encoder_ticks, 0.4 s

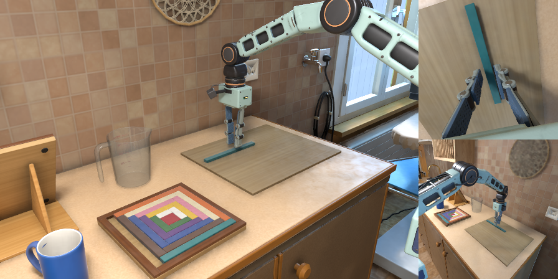R joints 15 58 11 59 -10 64 -83, 672 -105 54, 0 1 -100, 98 -20 0, 26. Torso joints 436. Base. Camera 38 783 513, 59 -71 -39, -77 -64 -1
2215,2704,2171,2719,1937,2779,1102,26,436,0,0,2048

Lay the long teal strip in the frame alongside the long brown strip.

2215,2718,2169,2724,1934,2758,1102,26,436,0,0,2048
